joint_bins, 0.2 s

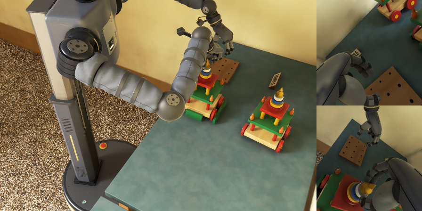R joints 72 15 -73 98 63 -69 17, 489 101 258, 0 -1 -100, 46 89 -1, 30, tips 15 24 125, 24 69 126, 6 69 125, -10 40 66, -21 39 60. L joints 50 67 -61 94 78 -45 -6, 560 350 153, 0 0 -100, -88 48 0, 40, tips 15 -19 124, 24 -74 125, 7 -74 125, -10 -40 66, -22 -39 59. Torso joints 782. Base. Camera 447 -990 1101, -10 69 -71, 99 15 0

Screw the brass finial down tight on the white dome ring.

129 123 134 99 185 127 24 79 128 128 128 128 128 128 128 128 128 128 128 128 128 128 128 128 128 128 128 128 128 128 105 128 128 128 128 128 128 128 128 128 128 128 128 128 128 128 128 128 128 128
